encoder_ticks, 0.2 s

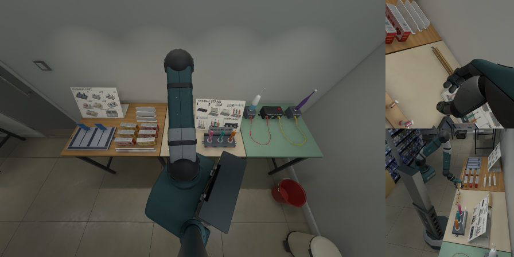R joints 61 47 145 -49 -11, 238 -301 243, -9 -7 -99, 61 -79 0, 30, tips 15 25 125, 24 69 125, 6 69 125. Torso joints 937. Base. Head -64 57. Camera -29 110 1055, 24 -48 -84, -90 -44 0
2741,2578,3699,1490,1928,30,15,25,125,24,69,125,6,69,125,937,0,0,2048,1322,2701

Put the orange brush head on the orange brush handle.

2691,2686,3677,1403,1934,29,15,25,125,24,70,126,6,69,125,937,0,0,2048,1322,2701
